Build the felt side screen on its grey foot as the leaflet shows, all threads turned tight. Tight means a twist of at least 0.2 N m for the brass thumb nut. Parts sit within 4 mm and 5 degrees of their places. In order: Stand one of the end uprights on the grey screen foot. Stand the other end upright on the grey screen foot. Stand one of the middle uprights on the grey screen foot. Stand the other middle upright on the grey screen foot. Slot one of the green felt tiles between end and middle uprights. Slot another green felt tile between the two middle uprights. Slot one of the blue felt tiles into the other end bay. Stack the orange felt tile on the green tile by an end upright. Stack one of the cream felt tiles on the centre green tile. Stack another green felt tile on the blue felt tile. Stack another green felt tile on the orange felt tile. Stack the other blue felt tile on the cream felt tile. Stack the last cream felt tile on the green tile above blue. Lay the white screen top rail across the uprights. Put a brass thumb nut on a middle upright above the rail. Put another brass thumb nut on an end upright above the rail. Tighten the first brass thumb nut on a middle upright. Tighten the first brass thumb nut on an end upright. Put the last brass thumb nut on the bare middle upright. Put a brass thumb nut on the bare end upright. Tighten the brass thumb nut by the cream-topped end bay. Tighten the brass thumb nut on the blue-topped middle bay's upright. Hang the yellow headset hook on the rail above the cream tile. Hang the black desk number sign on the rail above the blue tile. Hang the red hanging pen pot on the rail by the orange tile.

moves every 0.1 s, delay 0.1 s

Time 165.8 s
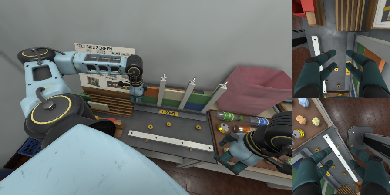C552 R572604266500600500437500423043t518471631i519529631m481529631r481471631e618547205 L483615335501600501517498599023t519519632i519480631m481481631r481520631e409550317 E541552

L429508513
L429509515499500501500
L430509516e474495451
L430509518e480497456
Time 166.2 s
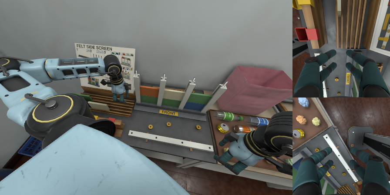C552 R572604266500600500437500423043t518471631i519529631m481529631r481471631e618547205 L460618340501600500517500599023t519519632i519480631m481481631r481520631e397547299 E541552

L431509519e485498461
L431510520e490498469
L431511520e492498474
L431510520e495499480
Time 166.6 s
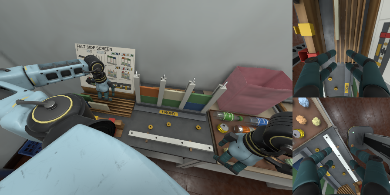C552 R572604266500600500437500423043t518471631i519529631m481529631r481471631e618547205 L437622347501600500517500599023t519519632i519480631m481481631r481520631e393548287 E541552

L431510520e497499487
L431510520e498501492
L431509520e499503497
L432509520
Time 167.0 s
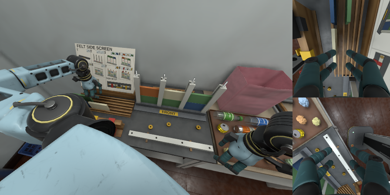C552 R573604266500600500437500423043t518471631i519529631m481529631r481471631e618547205 L415625353501600500517500599023t519519632i519480631m481481631r481520631e392548284 E541552

L432510520
L433510521
L435509520e505507518
L440508518e506510520
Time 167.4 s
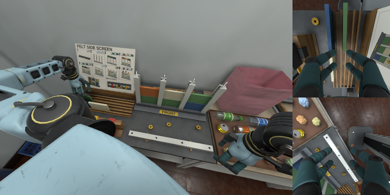C552 R573604266500600500437500423043t518471631i519529631m481529631r481471631e618547205 L392629360501600499517500599023t519519632i519480631m481481631r481520631e393549288 E541552

L453506513
L467503509
L482502505
L492502502
